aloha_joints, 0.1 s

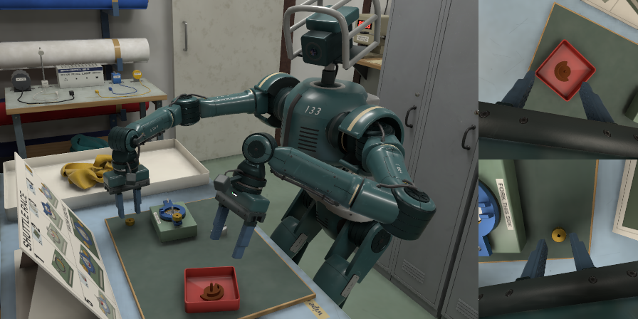R joints 86 12 -86 52 -94 90 -57, 599 -93 54, 0 2 -100, 99 12 0, 36. L joints 80 60 -66 111 -107 95 55, 495 289 152, 36 5 -93, 14 -99 0, 70. Torso joints 326. Base. Camera 847 957 659, -45 -80 -39, -88 48 3
[1.400, 1.040, -1.147, 1.932, -1.867, 1.651, 0.954, 0.64, 1.507, 0.207, -1.506, 0.905, -1.636, 1.566, -1.000, 0.32, 0.326, 0.000, 0.000, 0.000]

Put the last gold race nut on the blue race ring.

[1.400, 1.040, -1.147, 1.932, -1.867, 1.651, 0.954, 0.64, 1.504, 0.207, -1.507, 0.904, -1.637, 1.563, -1.000, 0.32, 0.326, 0.000, 0.000, 0.000]
